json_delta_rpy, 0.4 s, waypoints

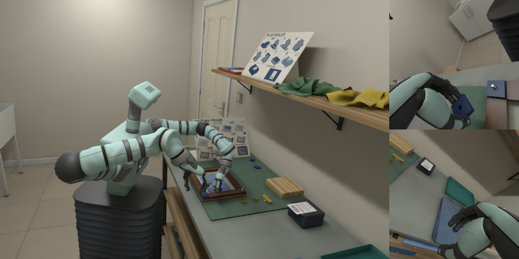R 408 -359 1152, 0 0 -100, 100 3 0, 33, tips 13 17 105, 20 62 105, 6 62 105. L 487 21 932, 0 0 -100, 27 96 0, 29, tips 12 -16 105, 21 -58 106, 6 -58 105. Base. Camera 488 -1128 1635, -11 94 -33, 99 14 5

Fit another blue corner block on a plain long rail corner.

{"right": {"position": {"x": 0.6, "y": 2.1, "z": 0.4}, "rotation": {"roll": -0.1, "pitch": -0.1, "yaw": -0.7}, "grip": 0.40, "thumb": {"thumb_x": -0.1, "thumb_y": 0.4, "thumb_z": -0.8}, "index": {"index_x": 0.0, "index_y": -0.1, "index_z": 1.0}, "middle": {"middle_x": -0.1, "middle_y": -0.5, "middle_z": -0.1}}, "left": {"position": {"x": 4.0, "y": 98.4, "z": 0.4}, "rotation": {"roll": -0.1, "pitch": 0.5, "yaw": 11.3}, "grip": 0.18, "thumb": {"thumb_x": 1.7, "thumb_y": -14.0, "thumb_z": -2.6}, "index": {"index_x": -1.3, "index_y": 7.8, "index_z": -1.8}, "middle": {"middle_x": -0.2, "middle_y": 5.1, "middle_z": -1.4}}, "base": {"forward": 0.4, "left": -0.1, "turn_left": 0.0}}
